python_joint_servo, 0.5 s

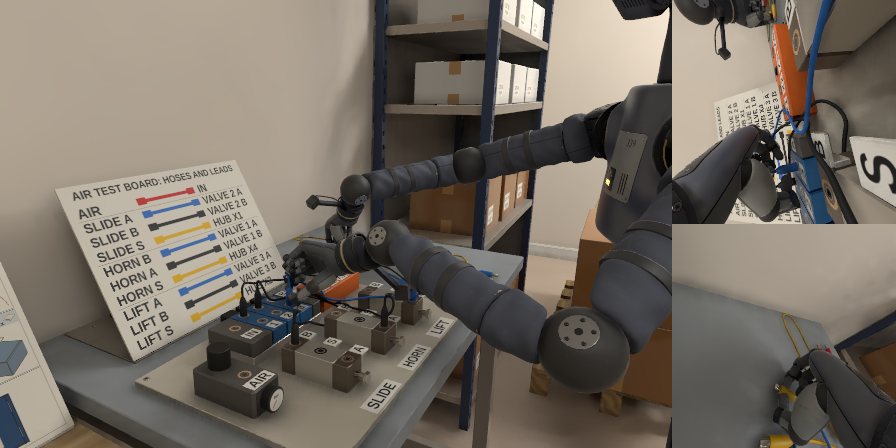R joints 69 27 -78 61 36 -87 97, 688 -286 837, 0 0 -100, 50 -86 0, 0, tips 17 36 105, 19 56 107, 6 45 63, -10 42 56, -22 41 51. L joints 42 32 -47 95 19 -44 -30, 692 158 907, 76 32 -57, -42 91 -5, 12, tips 17 -28 106, 17 -66 107, 6 -43 76, -10 -41 65, -22 -39 58. Torso joints 676. Base. Camera 448 938 1251, 18 -95 -25, -98 -19 0
right.servo_j([1.213, 0.467, -1.365, 1.068, 0.625, -1.513, 1.688])
right.gripper.move(0.000)
right.move_thumb(0.017, 0.036, 0.105)
right.move_index(0.019, 0.056, 0.107)
right.move_middle(0.006, 0.045, 0.063)
right.move_ring(-0.010, 0.042, 0.056)
right.move_little(-0.022, 0.041, 0.051)
left.servo_j([0.728, 0.561, -0.818, 1.650, 0.333, -0.767, -0.532])
left.gripper.move(0.012)
left.move_thumb(0.017, -0.028, 0.106)
left.move_index(0.017, -0.066, 0.107)
left.move_middle(0.006, -0.043, 0.076)
left.move_ring(-0.010, -0.041, 0.065)
left.move_little(-0.022, -0.039, 0.058)
torso.move(0.676)
base.move(0.000, 0.000, 0.000)

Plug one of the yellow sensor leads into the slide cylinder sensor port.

right.servo_j([1.288, 0.600, -1.366, 1.346, 0.597, -1.590, 1.673])
right.move_thumb(0.020, 0.054, 0.095)
right.move_index(0.023, 0.037, 0.094)
right.move_ring(-0.010, 0.043, 0.056)
right.move_little(-0.021, 0.041, 0.052)
left.servo_j([0.829, 0.572, -0.816, 1.654, 0.646, -0.961, -0.546])
left.gripper.move(0.011)
left.move_middle(0.006, -0.044, 0.074)
left.move_ring(-0.010, -0.041, 0.066)
left.move_little(-0.021, -0.039, 0.059)
